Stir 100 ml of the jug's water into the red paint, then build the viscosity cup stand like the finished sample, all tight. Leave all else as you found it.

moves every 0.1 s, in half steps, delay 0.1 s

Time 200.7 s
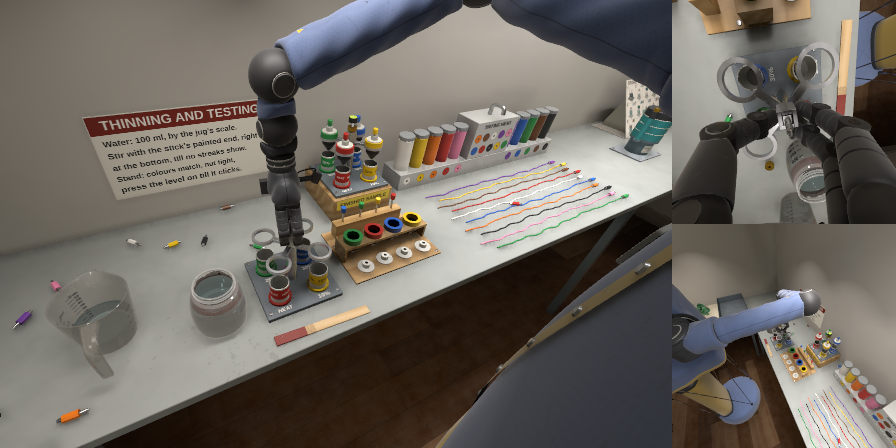C539 R483633396507600494526492404014t500482676i515522678m485514677e568500434

R504478497502500501500t500497500i500503500m500504500
R504456497504500505500t500496500i500504500m500505500
R502428496507498508500t500487500i500511500m500516500e525450500
R503412495509498509500i500507500m500517500
R500424496507500508500m500512501
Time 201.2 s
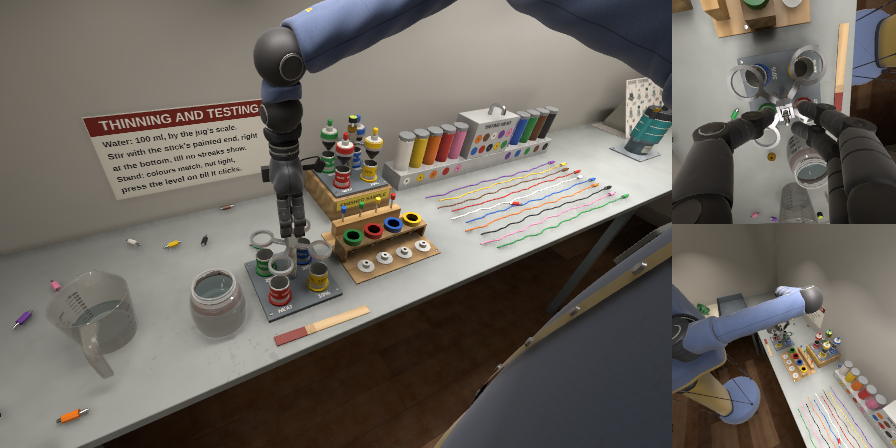C539 R483620396502600498527498404037t500470676i515531678m485528677e573491434

R500452496504500505500m500504501
R499480497
R496492498m500499500
hold
hold
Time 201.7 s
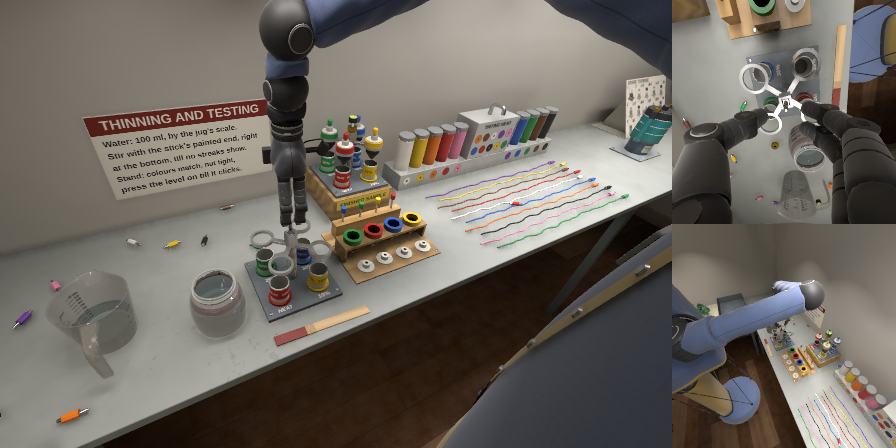C539 R483614396500600500527500404042t500467676i515532678m485532678e575487434

hold
hold
hold
hold
hold
